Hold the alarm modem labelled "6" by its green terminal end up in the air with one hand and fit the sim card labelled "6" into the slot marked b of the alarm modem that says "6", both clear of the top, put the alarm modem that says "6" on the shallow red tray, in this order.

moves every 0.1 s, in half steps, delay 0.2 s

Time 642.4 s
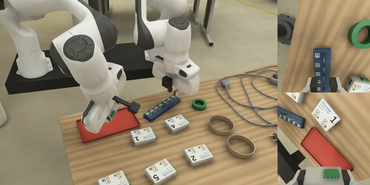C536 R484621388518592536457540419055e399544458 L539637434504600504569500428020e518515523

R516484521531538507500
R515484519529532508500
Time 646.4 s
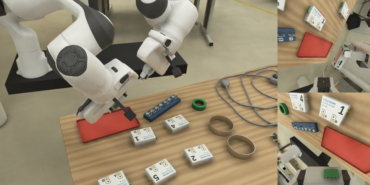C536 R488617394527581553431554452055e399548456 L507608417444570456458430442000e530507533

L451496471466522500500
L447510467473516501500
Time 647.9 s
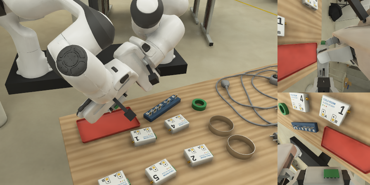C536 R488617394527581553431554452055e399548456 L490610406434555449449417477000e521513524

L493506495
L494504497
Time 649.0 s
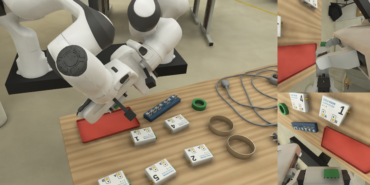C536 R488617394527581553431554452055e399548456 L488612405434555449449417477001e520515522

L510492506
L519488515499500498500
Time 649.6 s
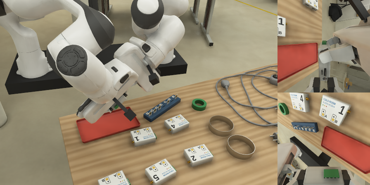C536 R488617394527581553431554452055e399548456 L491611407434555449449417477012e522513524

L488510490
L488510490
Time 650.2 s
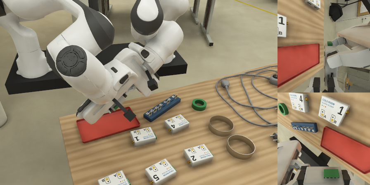C536 R488617393527581552431554452055e399548456 L490615406434555449449417477012e520515521

L515488510
R505498504501502502500 L535472524
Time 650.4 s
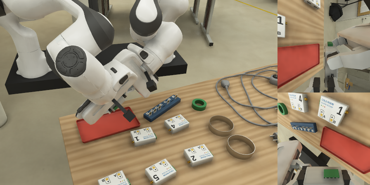C536 R487618393527581552431554452055e399548456 L489616405434555449449417477012e519516521

R495508503498504513500 L554458535
R487520505494506523500 L563452539
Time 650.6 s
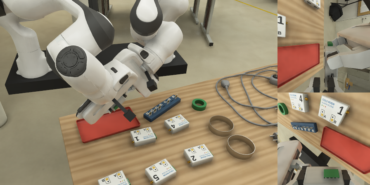C536 R488617394527581553431554452055e399548456 L490615406434555449449417477012e520515522

R484526508492508529500 L571450537
R484526508491508530500 L573452532
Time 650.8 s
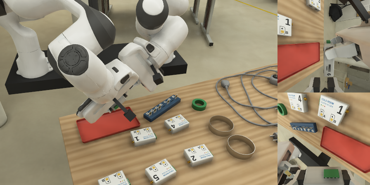C536 R487618394525582551428551453055e400548456 L496610410434555449449417477012e524511526

R483528507489506531500 L562462524
R483530507489506531500 L550472517
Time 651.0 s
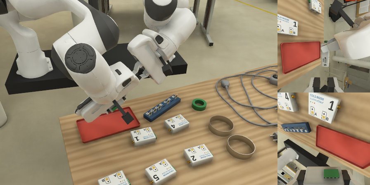C536 R486621395517586549421542454055e401547458 L503605414434555448449417477012e530508532

R485532506488508529500 L527486508
R483538507490508528500
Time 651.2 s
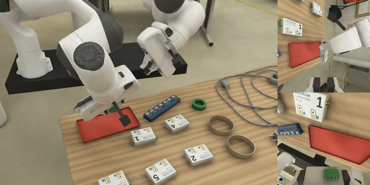C536 R484624395508589545416530455055e403546459 L510600417434555448449417477012e535506537

R486552507490506528500 L500500500
R486564507489506526500
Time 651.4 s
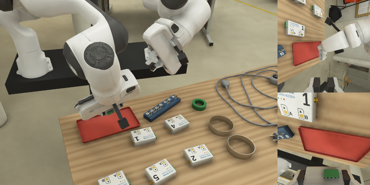C536 R482628396500591541412519457055e405547461 L514598418434555449449417477012e537505539

R491564505492504515500
R496550500 L500500500
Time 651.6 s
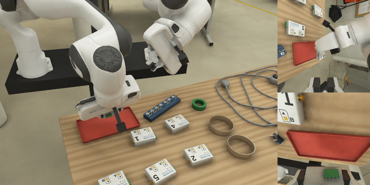C536 R480633397491592537409507459055e408548462 L514598418434555449449417477012e537505539

R497530499498500501500
hold
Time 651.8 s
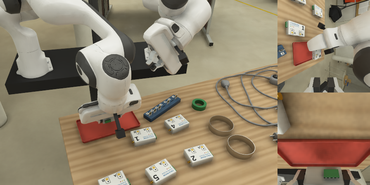C536 R479640397485593534408500461055e410550462 L514598418434555449449417477012e537505539

R503498501500500500500
hold
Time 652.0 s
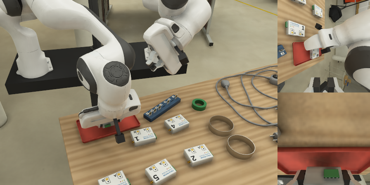C536 R479644397485593534408499461055e410552461 L514598418434555449449417477012e537505539

hold
R500512500
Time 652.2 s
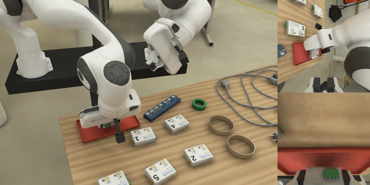C536 R479644397485593534408499461055e410552461 L514598418434555449449417477012e537505539

R500524500
R500526500
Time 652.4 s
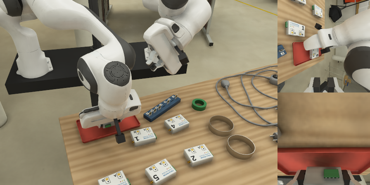C536 R479644397485593534408499461055e410552461 L514598418434555449449417477012e537505539

R502516499500500500515
R503508501
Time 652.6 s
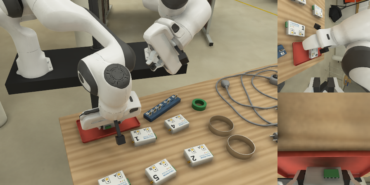C536 R479647397485593534408499461055e411553461 L514598418434555449449417477012e537505539

hold
hold
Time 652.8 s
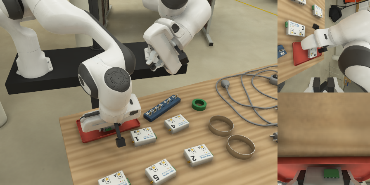C536 R479649397485593534408499461055e411555461 L514598418434555449449417477012e537505539

R498496501500500500510 L500500500500500500540
R500476500 L500500500500500500540
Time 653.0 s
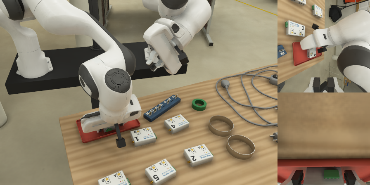C536 R479649397485593534408499461070e411555461 L514598418434555449449417477012e537505539

R499450498 L500500500500500500540
R501428497 L500500500500500500540
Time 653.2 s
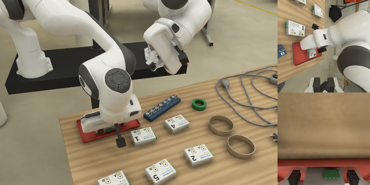C536 R479649398484593534408499461080e411555461 L514598418434555449449417477012e537505539

R500420500 L500500500500500500540
R500426500 L500500500500500500534
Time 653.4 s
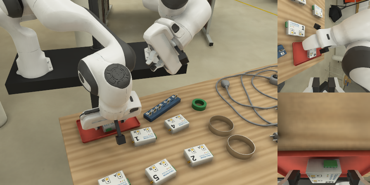C536 R479644397485593534408499461080e411552461 L514598418434555449449417477025e537505539

R500440500
R500468500
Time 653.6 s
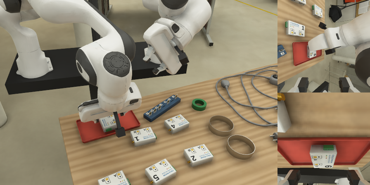C536 R479635397485593534408499461080e409548463 L514598418434555449449417477052e537505539

R500490500
hold
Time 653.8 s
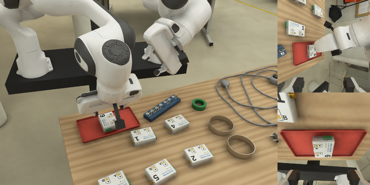C536 R479628397485593534408499461080e409546464 L514598418434555449449417477078e537505539

hold
hold
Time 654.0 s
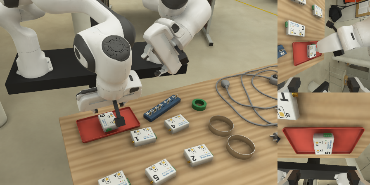C536 R479627397485593534408499461080e409545464 L514598418434555449449417477080e537505539

hold
hold
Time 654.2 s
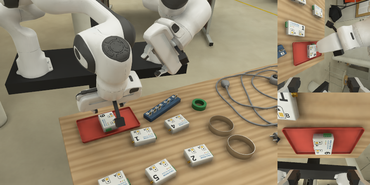C536 R479627397485593534408499461080e409546464 L514598418434555449449417477080e537505539

hold
hold
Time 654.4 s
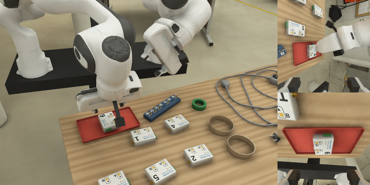C536 R479627397485593534408499461080e409546464 L514598418434555449449417477080e537505539

hold
hold
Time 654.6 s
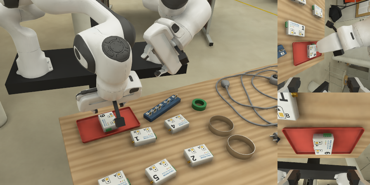C536 R479627397485593534408499461080e409546464 L514598418434555449449417477080e537505539

hold
hold
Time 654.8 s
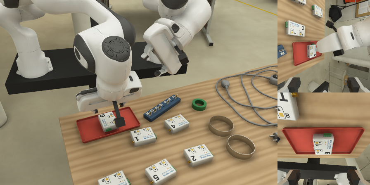C536 R479627397485593534408499461080e409546464 L514598418434555449449417477080e537505539

done
